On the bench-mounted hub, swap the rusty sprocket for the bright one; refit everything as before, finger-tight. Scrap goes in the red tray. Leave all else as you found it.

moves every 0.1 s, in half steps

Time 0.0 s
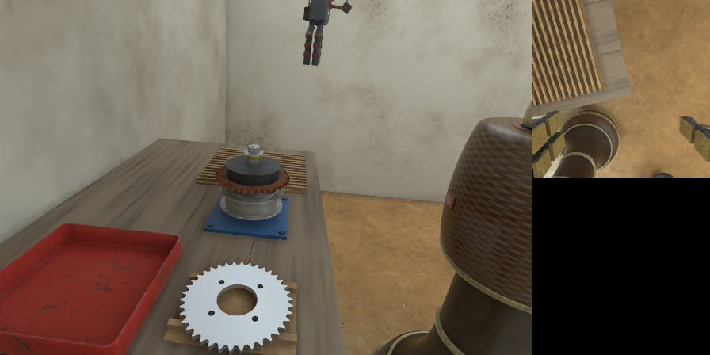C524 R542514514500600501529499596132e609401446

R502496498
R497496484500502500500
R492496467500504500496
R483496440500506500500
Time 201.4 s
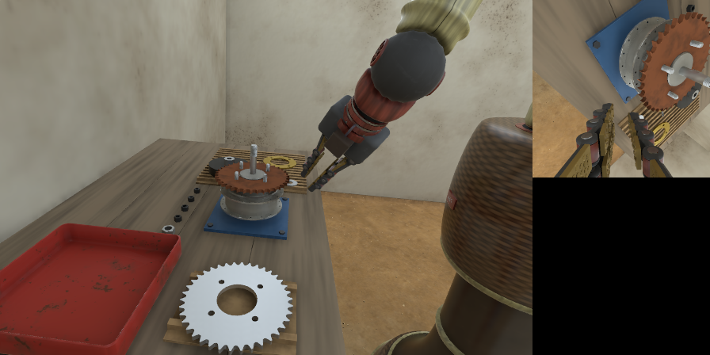C524 R527561385475576560428444541015e596420368

R482514398527502538500
R487514437529494552500
R493514483530484566500
R499512516532476576500
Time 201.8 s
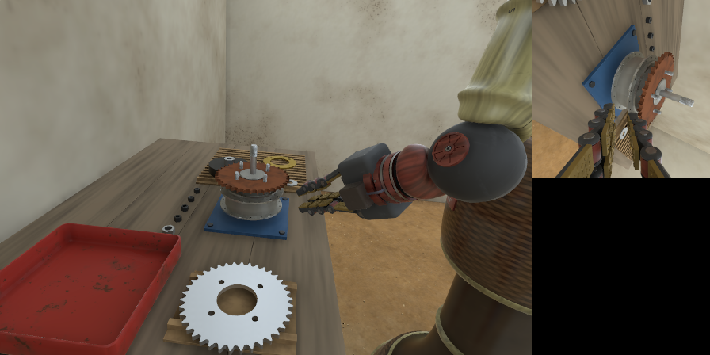C524 R524564371452550572451416525015e597437351

R499508531530472578500
R496510535529474570500
R490508534525478559500
R484508533514486536500
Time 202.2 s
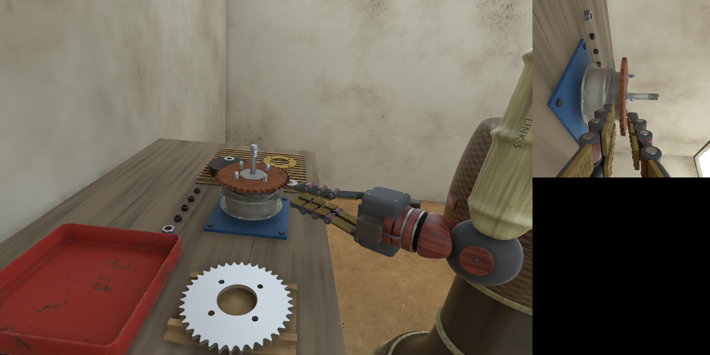C524 R522566376426506567494400503015e595461347

R482506534507494515500
R486498525
R498498514
hold
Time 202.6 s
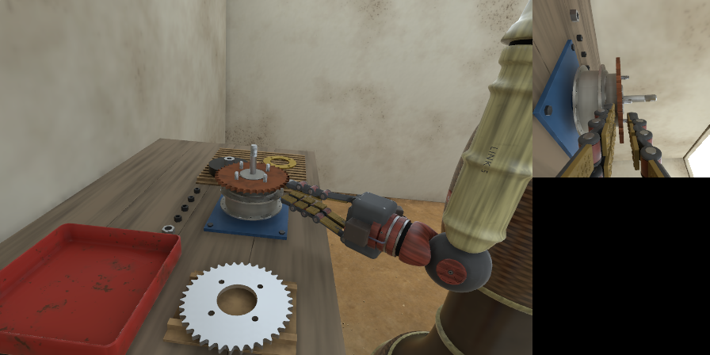C524 R519567380424499565501400500015e592466349

hold
hold
hold
hold
R503496504
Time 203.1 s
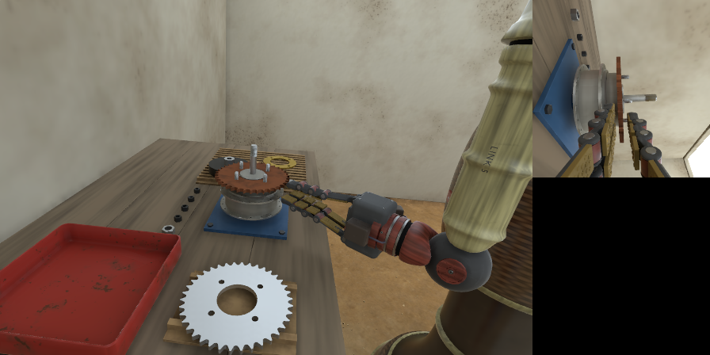C524 R519567381424499565500400500015e592466350

R503496506
hold
hold
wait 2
R498498502
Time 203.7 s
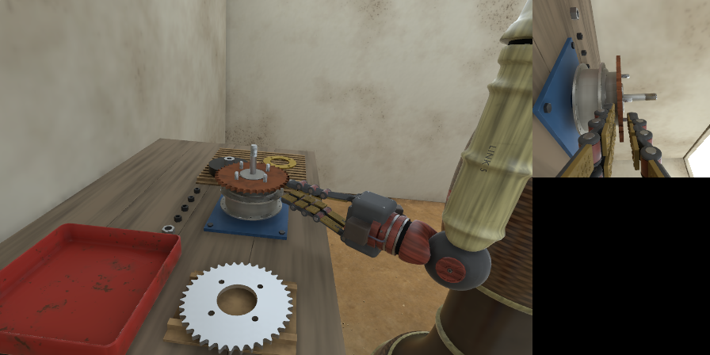C524 R519567381424500566500400500015e592466350

R495498505
R492498510
R492498510
R494498509
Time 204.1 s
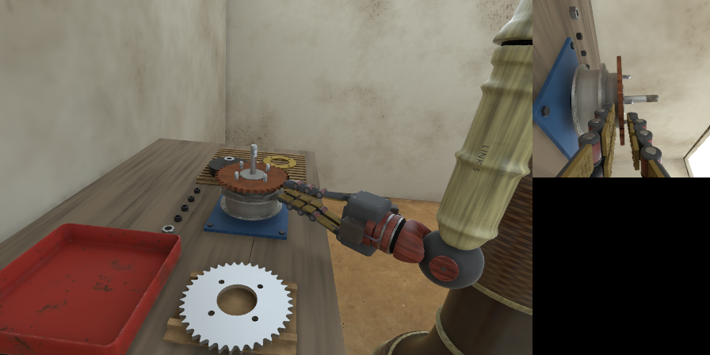C524 R517568382424499565500400500015e591467351

R493496507
R493496507
R494496509498498500500
R494496509
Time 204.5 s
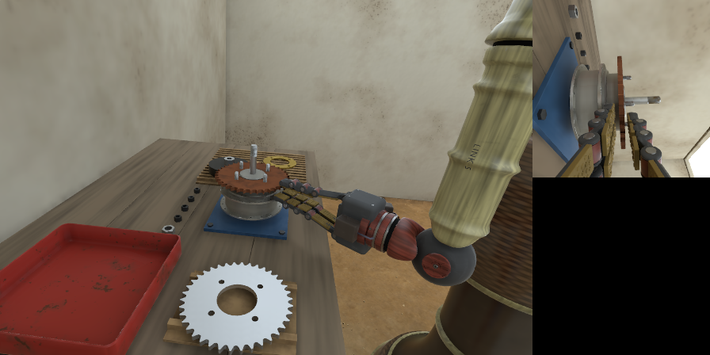C524 R516568384424500565500400500015e590467352

R494494509
R494496509
R494496509
R494496509
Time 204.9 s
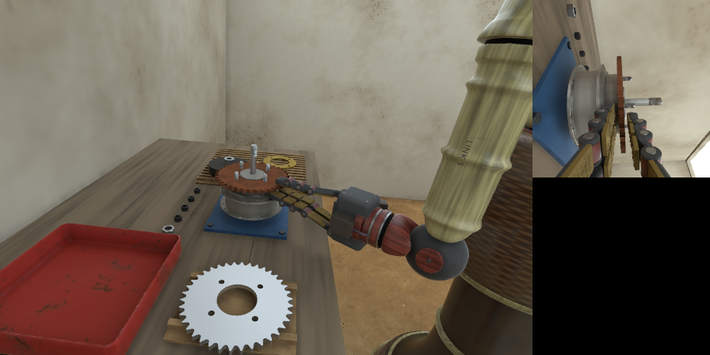C524 R514568385424500565500400500015e589467354

R493496507
R493496507
R494496509
R494496509
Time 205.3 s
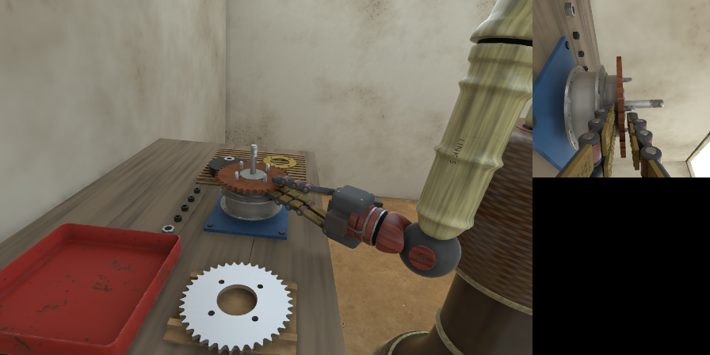C524 R512568387424500565500400500015e588467355

R494496509
R494496509
R494496509
R502496502
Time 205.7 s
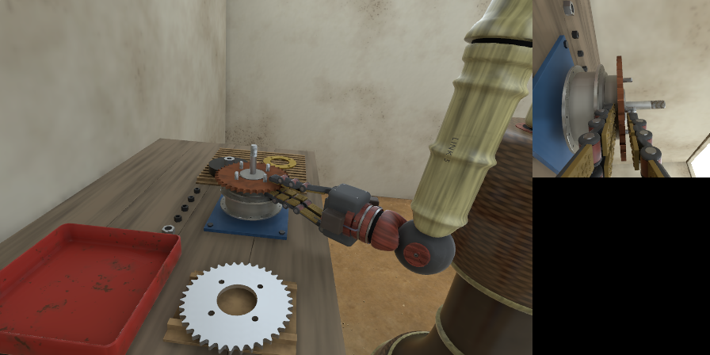C524 R511568388424500565500400500015e587467356

hold
hold
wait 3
R502496502500500500485
hold
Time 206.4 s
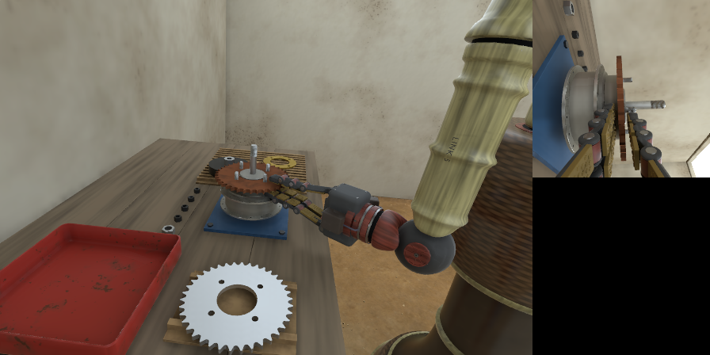C524 R511568388424500565500400500015e587467356

hold
hold
hold
hold
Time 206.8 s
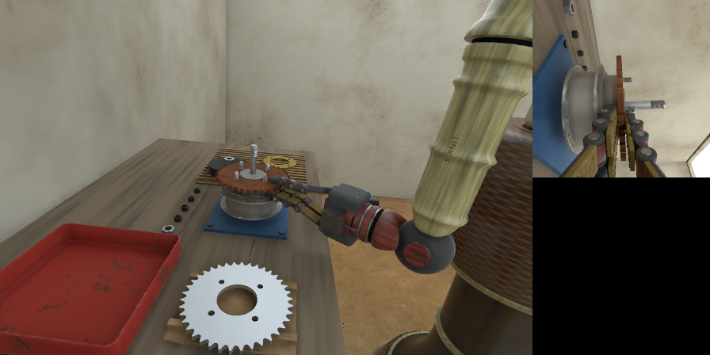C524 R511568388424500565500400500007e587467356

hold
hold
hold
hold
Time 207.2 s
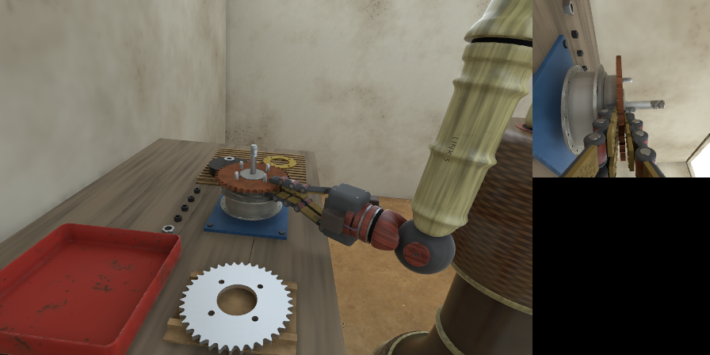C524 R511568388424500565500400500007e587467356

hold
hold
R502492500503500504500
R502486500505500507500
R502478500
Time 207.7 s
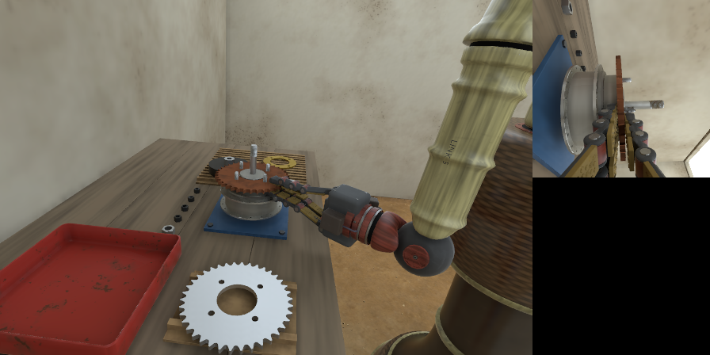C524 R511567388424498565502400499007e587468356

R502466500505500505500
R502462502
R502460502
R502458502
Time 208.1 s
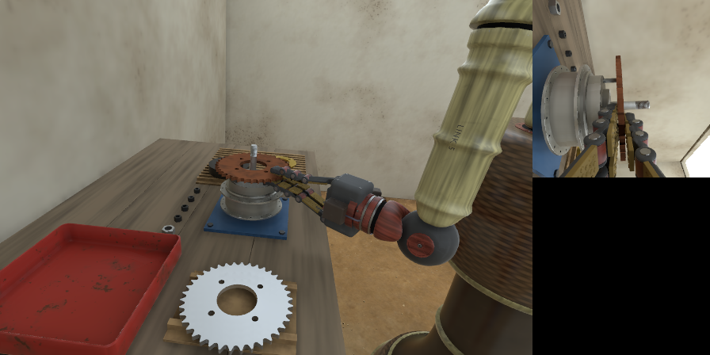C524 R511561388424498565502400498007e588463357

R500448500
R500430502
R498412498
R488410488501498504500
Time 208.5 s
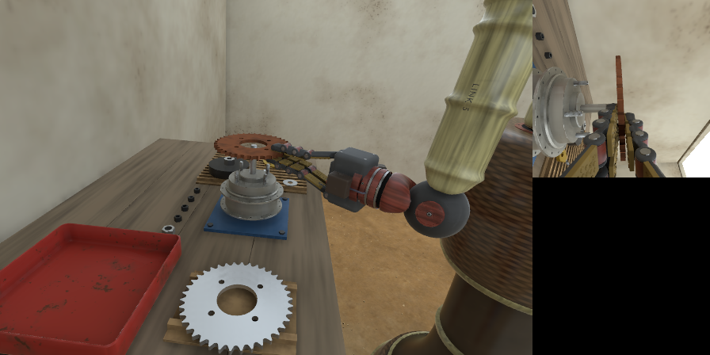C524 R510548387424498564501400499007e591452359

R468420471500496502500
R442450447500490500500
R422478428500486498500
R413498420499484496500
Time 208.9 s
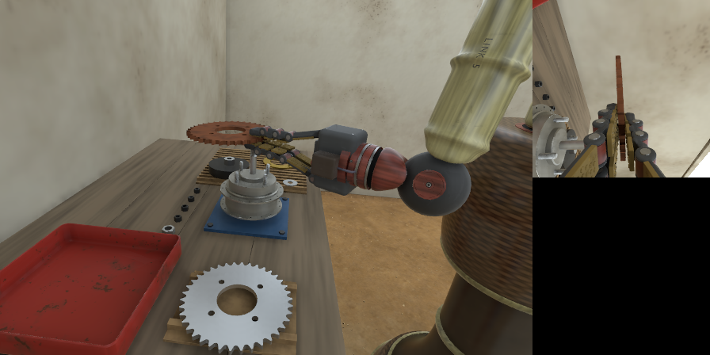C524 R498541376419502559498400501007e593444358

R412496418497482494500
R415494420497482494500
R417492419497482496500
R415494422497482496500
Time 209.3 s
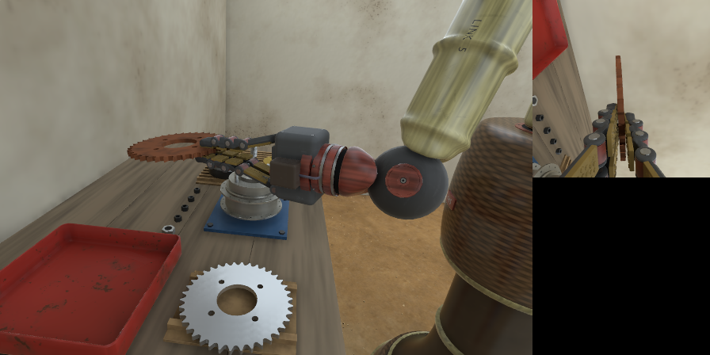C524 R480541360413509549492400503007e589445355

R415496420497480496500
R412496418497480496500
R415500420497482496500
R422516424495482495500
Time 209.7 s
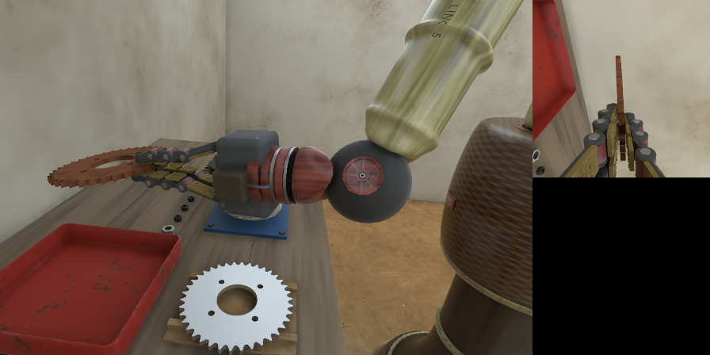C524 R462542343409516538485401505007e584449352

R431538433495482493500
R451560452494488489500
R468574469494494487500
R487586486496498487500
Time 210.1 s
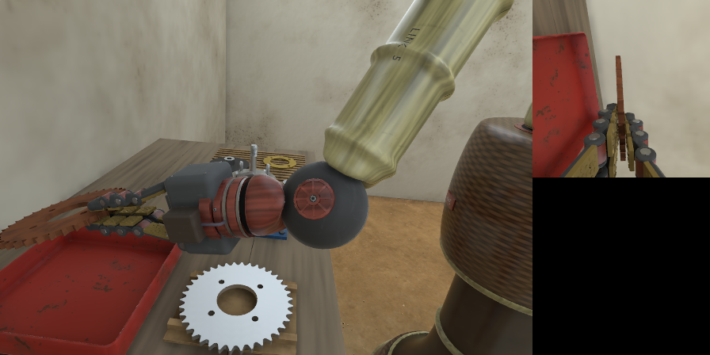C524 R452556334409527530474404508007e578458349

R499588496496498490500
R505576503497500492500
R505560503497500494500
R502538502
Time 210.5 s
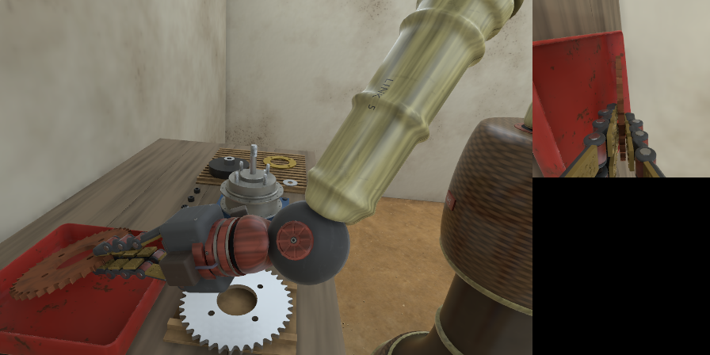C524 R452572333411535530466406510007e575467348

R504526501
R504516501
R504510501
R504504501
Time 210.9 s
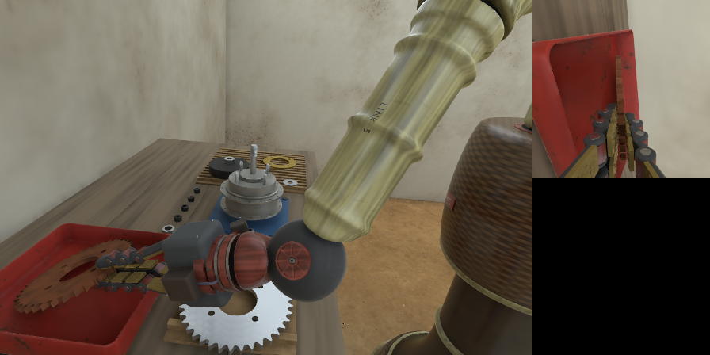C524 R452576333411534530468406510007e574472348

R504500501
hold
hold
R502492502500500502500
R502492502
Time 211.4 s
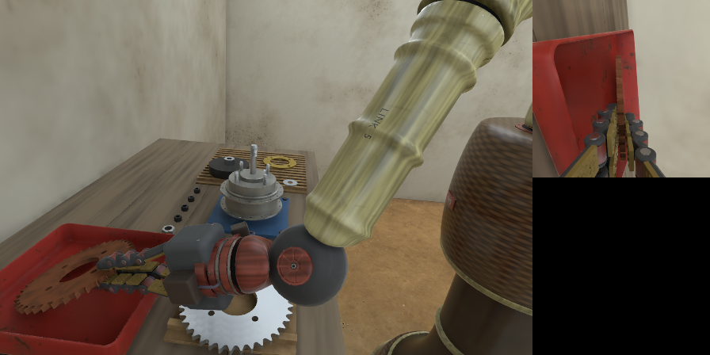C524 R452577333411533530468406510007e574473347

hold
hold
R502494502500500500513
hold
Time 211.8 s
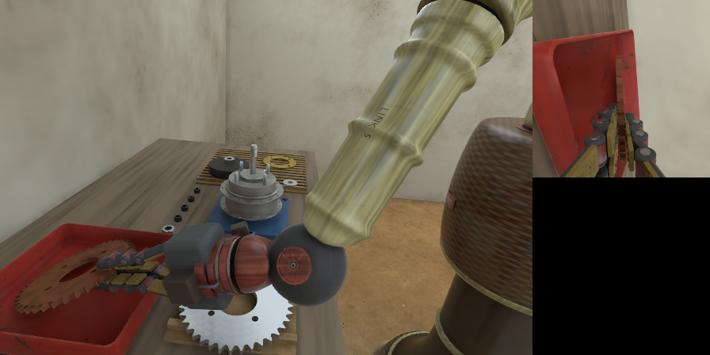C524 R452576333411534530468406510007e574473347

R502496502
hold
hold
hold
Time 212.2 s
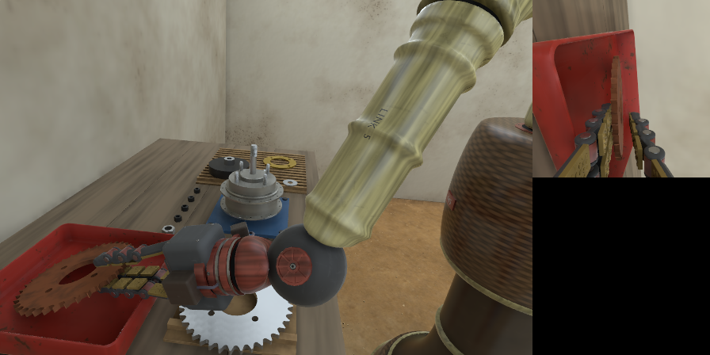C524 R452577333411534530468406510020e574473347

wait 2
R502494502500500498503
R501496504497500492500
R499498504493500485509
R497498505492500475500
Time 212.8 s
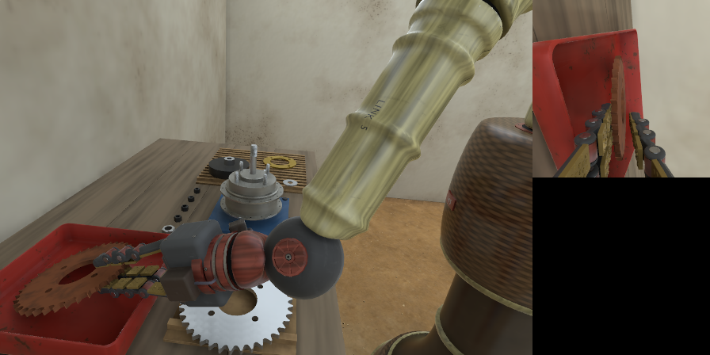C524 R452577334412539529463408512021e573471348

R497498505491500469516
R494496503488500468500
R495500505488500466506
R496498503487500464500
